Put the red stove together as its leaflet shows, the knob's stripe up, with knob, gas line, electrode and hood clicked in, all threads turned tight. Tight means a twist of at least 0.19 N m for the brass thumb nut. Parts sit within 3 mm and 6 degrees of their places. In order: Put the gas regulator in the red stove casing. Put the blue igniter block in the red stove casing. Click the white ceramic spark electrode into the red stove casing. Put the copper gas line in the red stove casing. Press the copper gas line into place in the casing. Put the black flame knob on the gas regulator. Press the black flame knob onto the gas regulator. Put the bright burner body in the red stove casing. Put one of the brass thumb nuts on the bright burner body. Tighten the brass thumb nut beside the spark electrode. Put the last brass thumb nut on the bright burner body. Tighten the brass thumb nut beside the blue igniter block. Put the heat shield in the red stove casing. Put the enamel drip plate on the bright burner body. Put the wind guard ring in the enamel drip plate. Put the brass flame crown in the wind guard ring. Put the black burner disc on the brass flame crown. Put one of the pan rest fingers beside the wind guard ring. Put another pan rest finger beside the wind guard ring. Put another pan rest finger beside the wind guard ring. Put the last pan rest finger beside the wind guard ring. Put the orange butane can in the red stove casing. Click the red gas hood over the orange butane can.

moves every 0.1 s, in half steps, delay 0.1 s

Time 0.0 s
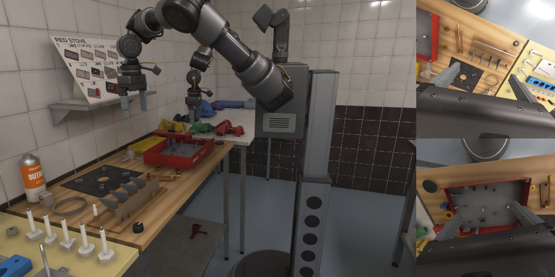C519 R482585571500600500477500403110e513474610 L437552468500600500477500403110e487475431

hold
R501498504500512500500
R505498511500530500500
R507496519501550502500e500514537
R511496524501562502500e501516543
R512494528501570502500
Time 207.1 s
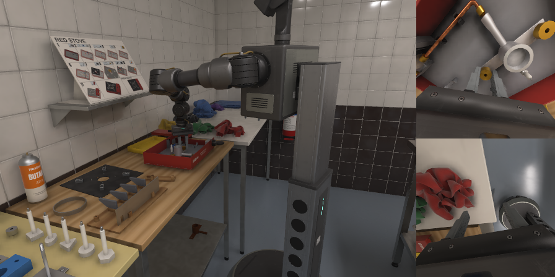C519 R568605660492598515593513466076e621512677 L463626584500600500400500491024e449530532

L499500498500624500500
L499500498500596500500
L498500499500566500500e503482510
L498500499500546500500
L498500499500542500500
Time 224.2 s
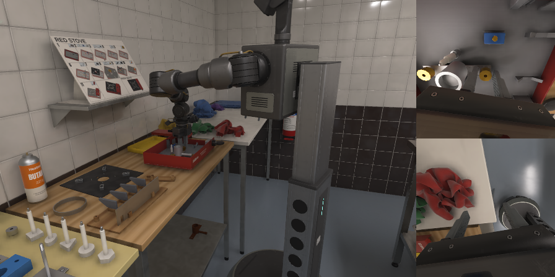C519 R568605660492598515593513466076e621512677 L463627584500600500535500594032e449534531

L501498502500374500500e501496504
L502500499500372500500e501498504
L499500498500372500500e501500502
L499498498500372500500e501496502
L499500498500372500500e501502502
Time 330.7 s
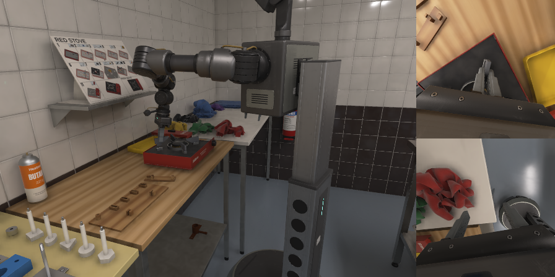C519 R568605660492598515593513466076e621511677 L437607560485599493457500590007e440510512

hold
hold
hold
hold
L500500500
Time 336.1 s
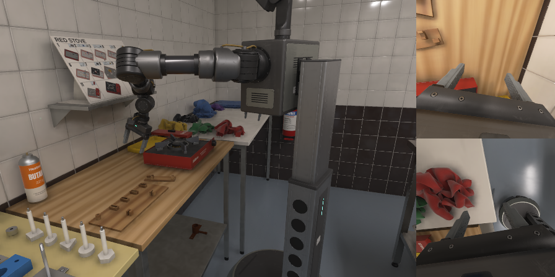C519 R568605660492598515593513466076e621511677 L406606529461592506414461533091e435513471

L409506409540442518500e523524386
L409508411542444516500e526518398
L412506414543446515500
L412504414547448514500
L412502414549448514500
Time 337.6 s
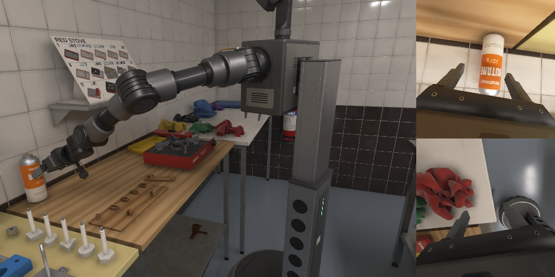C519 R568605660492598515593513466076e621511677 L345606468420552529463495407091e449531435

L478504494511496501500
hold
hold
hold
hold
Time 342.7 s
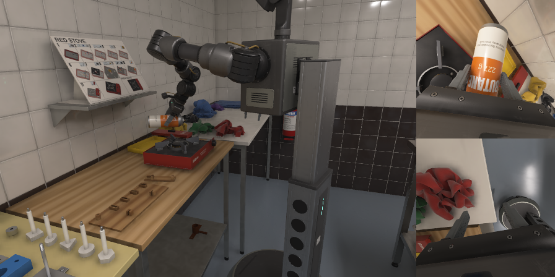C519 R568605660492598515593513466076e621511677 L446589592445581521493471595064e456495539

L587546584465548501500e575532592
L581550577469544500500e566542575
L570552566475538499500e556552561
L558552553481532499500e549550549
L541552537487524499500e539544537
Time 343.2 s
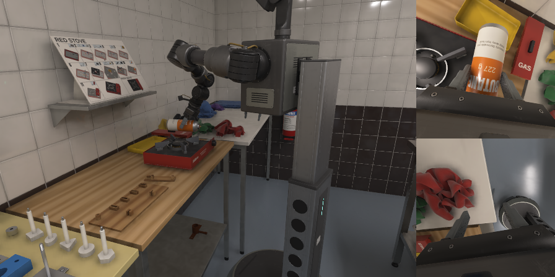C519 R568605660492598515593513466076e621511677 L464602610452586517528496596064e472506557

L522548521492514500500e525542522
L511538509496506501500e511540509
Le503522503
hold
L499496498
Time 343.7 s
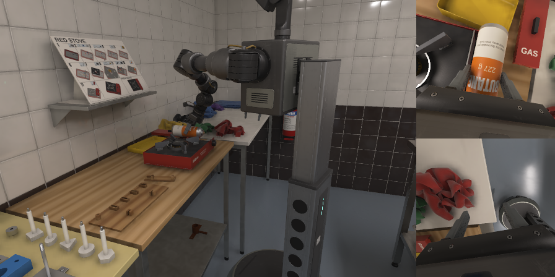C519 R568604660492598515593513466076e621511677 L467610613453587517534500594064e475513560

hold
hold
hold
L502514499
L502530499
L504538499e498542499
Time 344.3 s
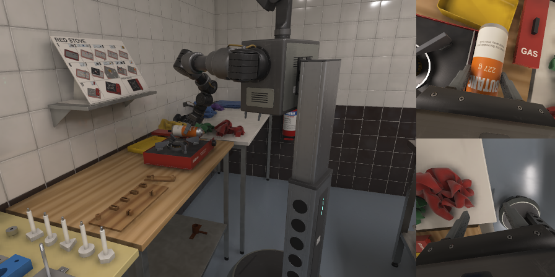C519 R568605660492598515593513466076e621511677 L467612613453587517534500594064e475515561

L502532499e492544494
L501526498e492540492
L500518500e499520498
hold
hold
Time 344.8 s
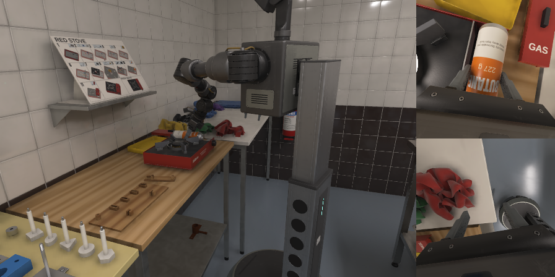C519 R568605660492598515593513466076e621511677 L467619613453587517534500594064e475523560

hold
hold
hold
L498498499
L494498502
L492498502
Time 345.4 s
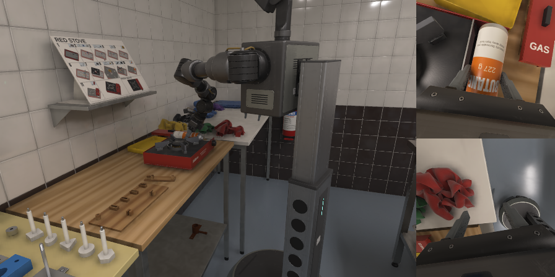C519 R568605660492598515593513466076e621511677 L467619613453587517534500594064e475523560

L492498502
L500498500
hold
hold
hold
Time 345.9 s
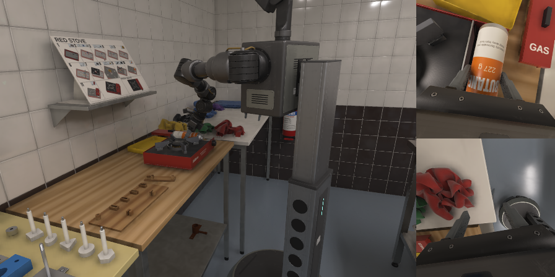C519 R568605660492598515593513466076e621511677 L467620613453587517534500594064e475523560

hold
hold
L503498497
hold
hold
L504496499
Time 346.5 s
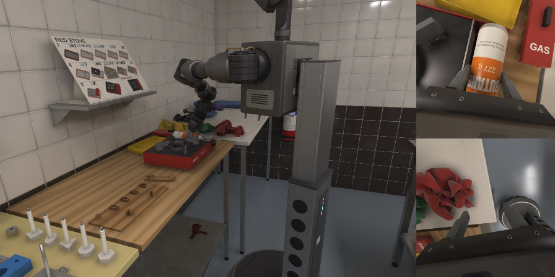C519 R568605660492598515593513466076e621511677 L467620613453587517534500594064e475523560

hold
hold
hold
L500500500
L499504498
L499508498
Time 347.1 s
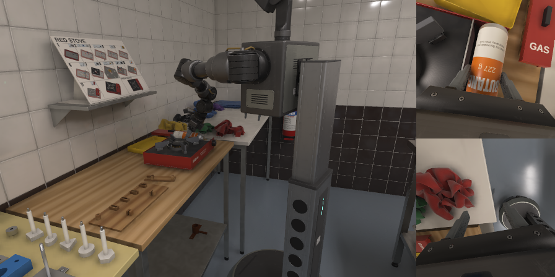C519 R568605660492598515593513466076e621511677 L468620613453587517534500594064e475523560

L499508498
L500508500
L502508499
L502496499
hold
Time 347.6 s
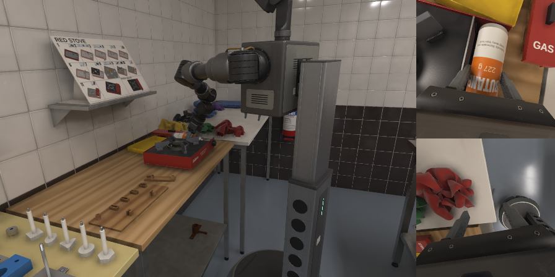C519 R568604660492598515593513466076e621511677 L467622613453587517534500594064e475525560

hold
hold
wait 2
L500500500500500500510
L500500500500500500505
hold
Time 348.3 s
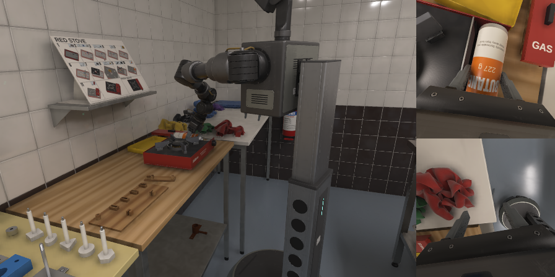C519 R568605660492598515593513466076e621511677 L467621613453587517534500594064e475525560

hold
hold
hold
hold
L502496501
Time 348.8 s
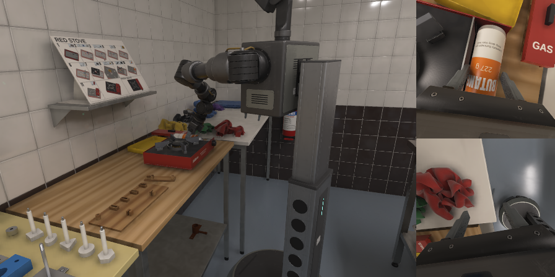C519 R568605660492598515593513466076e621511677 L467621613453587517534500594070e475524560

L502494501
L502492501
L500490500
L500488500
L500488500
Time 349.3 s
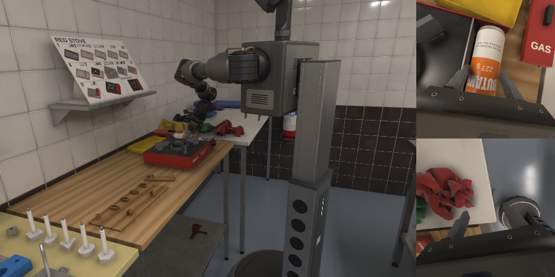C519 R568605660492598515593513466076e621511677 L467620613453587517534500594069e475523560

L500488500
L500488500
L500486500
L502486499
L500482500
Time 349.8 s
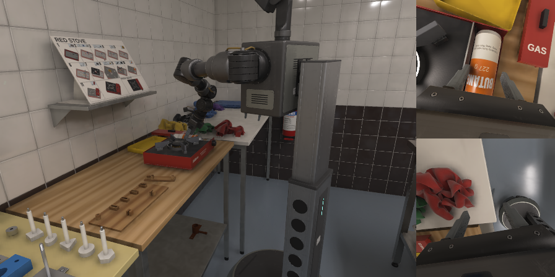C519 R568605660492598515593513466076e621511677 L468617613453587517534500594069e474521560

L500480500
L500476500
L499474498
L499472498
L499474498
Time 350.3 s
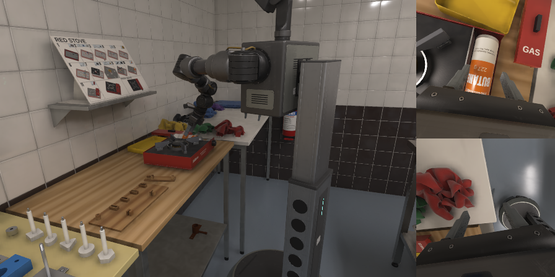C519 R568605660492598515593513466076e621511677 L468611613453587517534500594069e473517559

L500482500
hold
hold
hold
R465498499502488501460 L493492467499500496500
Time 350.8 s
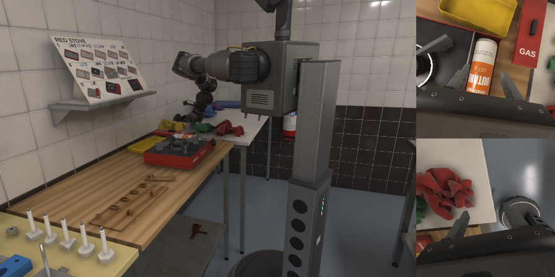C519 R568605660492598515593513466076e621511677 L468608613453587517534500594069e473515559

R430496500503476503460 L486482433498500494500e452468459
R392494500505464503460 L477474401500500492500e439442444
R374494501507458502469 L472474383499498490500e433440429
R362496502509452502500 L470474367497498488500e424450411
R360498503511452501500 L471476361497498488500e420464395
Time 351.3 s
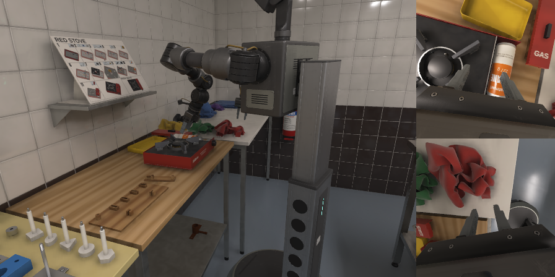C519 R543604660485598516599515496033e601510677 L463603590459590516533498594069e458504544

R360500503510452499500 L471482361496498486500e424474386
R359500501510452497500 L469488361494498485500e426478373
R359500499509452495500 L468498359493500483500
R360500496511452495500 L468502359493502483500
R360502496512452497500 L468506359491502484500
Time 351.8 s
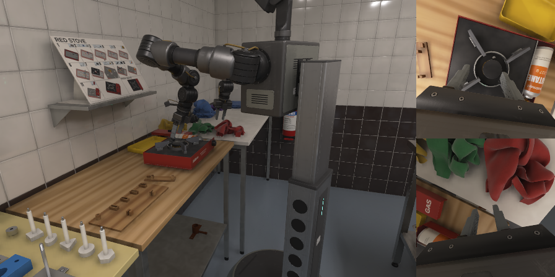C519 R509604661482597517592511537033e573511668 L455600556470594513533498594069e441500513

R360506496512452499500e394504440 L469508361492500486500
R358510497513450503500e399508434 L473512369492500488500
R356512496515450508500 L477512378495500489500
R356518496516450514500 L479512394495502489500
R358522497520450520500 L483510405495500491500
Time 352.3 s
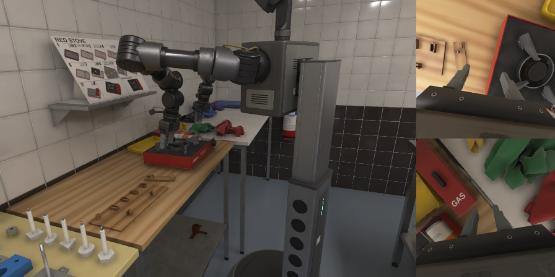C519 R474607659472594518569507572033e548514652 L448603525480598508534499594069e436504475

R367524497523452523500 L484508426496500493500
R377524498523458525500 L489506443e513520420
R392524500521464525500 L493504467e509518450
R409526502519470524500 L498502486498500499500
R432524502515478519500
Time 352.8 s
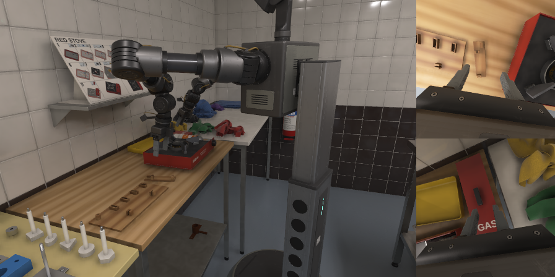C519 R445613658449584520539503592033e536527637 L446604513483598506534500594069e438508458

R457524503511488511500
R478514504506494507500 L502500501500500500500
hold
hold
R502500501
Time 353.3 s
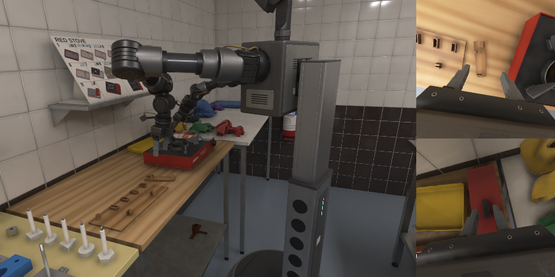C519 R439616658443580520533500594033e534533632 L446605513484598506534500594069e438508459

hold
hold
hold
R500502500
hold
hold
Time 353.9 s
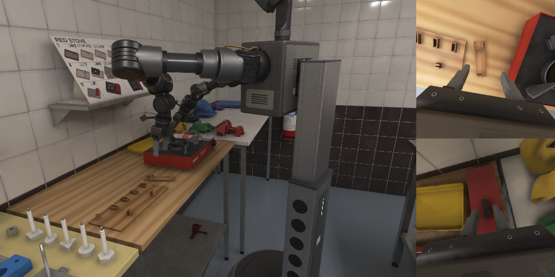C519 R439616659443580520534500594033e534534632 L446605513484599506534500594069e438508459

hold
R499510502500502500500
R496522501
R494526500500502500500
R494520502
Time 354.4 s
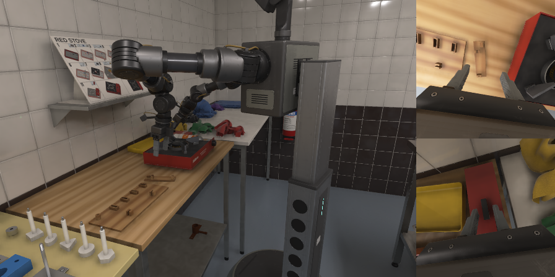C519 R438619659443580521534500594033e532538628 L446605513484599506534500594069e438508459

R496510501
hold
R500500500
hold
hold
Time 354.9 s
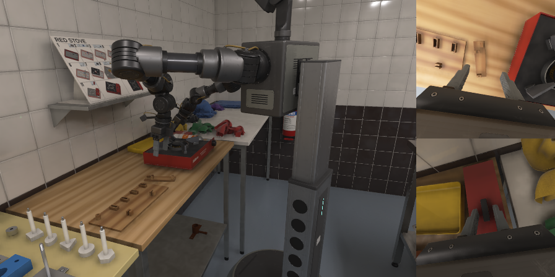C519 R437621659443580521535500594033e532540625 L446605513484598506534500594069e438508459

R500500500500500500467
hold
hold
hold
hold
hold
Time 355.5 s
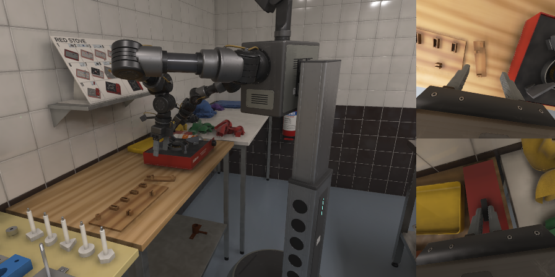C519 R437621659443580521535500594013e532541625 L446605513484599506534500594069e438508459

R500486500
R500464500
R502432499
R506406492
R518394474
R533396447
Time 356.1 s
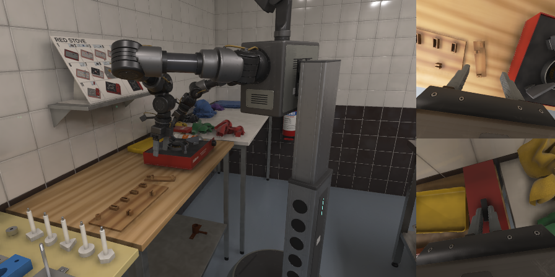C519 R438607658443580521535500594013e535524636 L446605513484599506534500594069e438508459

R551416420e536414555
R564442400
R573472387
R578498383499498498500
R579516385
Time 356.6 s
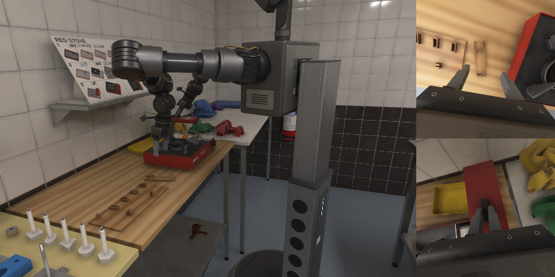C519 R452592637443579521535500594013e542509646 L446605513484599506534500594069e438508459

R577524394e494500491
R569524405e485506483
R563524419e480508479
R551528434e482514478
R535534455
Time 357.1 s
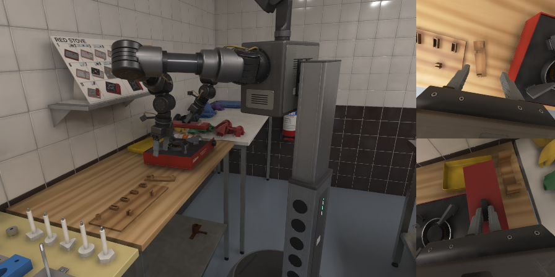C519 R469597614443580521534500594013e539510642 L446605513484599506534500594069e438508459

R520532474
R508518490
hold
hold
R502498499
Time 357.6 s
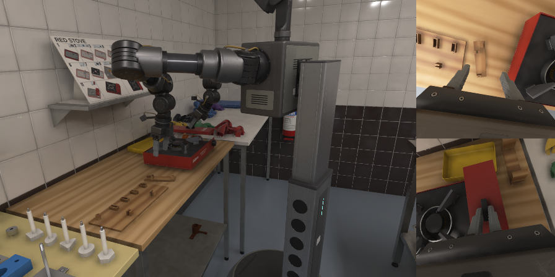C519 R472602609444580521534500594013e538513641 L446605513484599506534500594069e438508459

hold
R502500499499500498500
R501500498497500497500
R501500498496498495500
R503502497
R501506498499500498500
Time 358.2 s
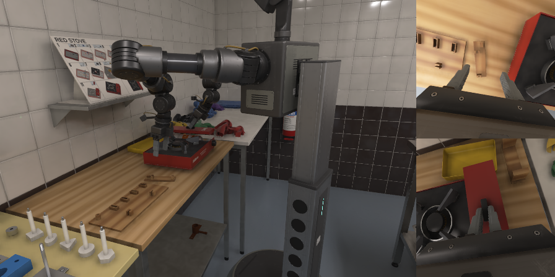C519 R472602609446582519534500594013e538513641 L446605513484599506534500594069e438508459

R501510498
R498506501
R497502503
R495500504
R495500504
